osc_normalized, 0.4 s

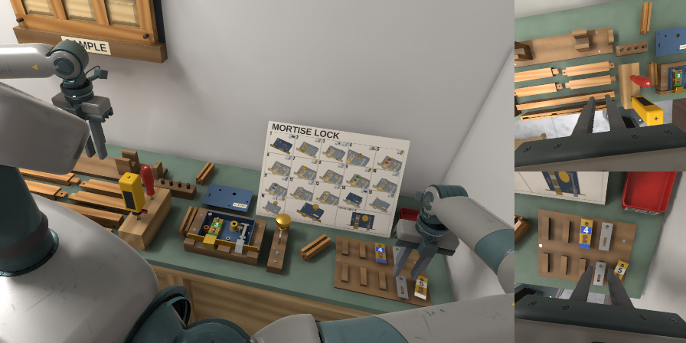R 620 -462 55, -1 0 -100, 28 -96 0, 34. L 426 384 232, -1 0 -100, 28 -96 0, 24. Base. Camera -41 -332 805, 69 34 -64, 47 -88 5

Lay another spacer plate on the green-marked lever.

[0.000, 0.000, -0.022, 0.000, 0.000, 0.000, 0.45, 0.000, 0.000, 0.000, 0.000, 0.000, 0.000, 0.62, 0.000, 0.000, 0.000]
